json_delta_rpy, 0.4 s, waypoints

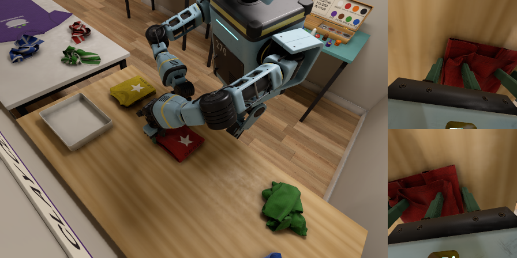R 338 56 25, 6 3 -100, -93 -37 -6, 44. L 474 110 27, -7 -4 -100, -93 -36 8, 44. Base. Camera 644 679 844, -34 -53 -78, -90 43 10

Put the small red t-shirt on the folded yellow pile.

{"right": {"position": {"x": 0.0, "y": 0.0, "z": -10.0}}, "left": {"position": {"x": 0.0, "y": 0.0, "z": -12.0}}, "base": {"forward": 0.0, "left": -0.1, "turn_left": 0.0}}
